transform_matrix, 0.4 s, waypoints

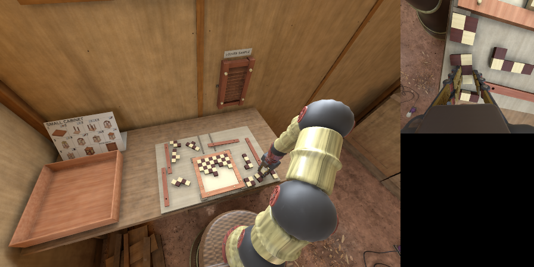R 404 -304 43, 0 0 -100, 94 35 0, 31. Base. Camera 52 173 970, 62 -11 -77, -18 -98 0
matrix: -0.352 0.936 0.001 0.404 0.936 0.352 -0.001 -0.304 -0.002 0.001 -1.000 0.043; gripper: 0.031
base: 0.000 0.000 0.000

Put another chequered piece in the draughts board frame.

gripper: 0.017
